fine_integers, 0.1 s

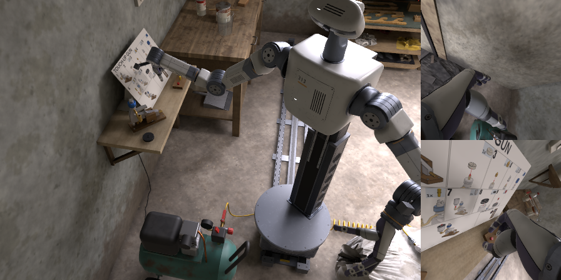R 284 -809 142, -16 7 -98, -36 -93 -1, 13, tips 15 27 124, 15 67 125, 6 44 75, -10 40 66, -22 39 59. L 493 411 352, 61 -64 -47, -45 -76 46, 96, tips 15 12 123, 21 -106 124, 4 -106 125, -13 -107 122, -28 -104 102. Base. Camera 984 483 1215, -42 -53 -74, -76 65 -3
28354,-80865,14218,-30337,5645,2695,1335,1524,2710,12440,1526,6723,12544,645,4366,7452,-992,4026,6574,-2174,3937,5945,49256,41075,35176,22247,-2976,10501,9600,1505,1198,12309,2111,-10566,12423,396,-10620,12530,-1254,-10691,12154,-2814,-10439,10221,0,0,0

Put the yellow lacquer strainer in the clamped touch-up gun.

23547,-82842,11951,-29926,5984,4040,1361,1536,2663,12449,1511,6768,12549,640,4336,7375,-994,4026,6581,-2154,3940,5959,49255,41075,35177,22255,-2973,10502,9600,1501,1195,12310,2112,-10563,12425,394,-10616,12531,-1257,-10692,12153,-2816,-10437,10222,5,4,1
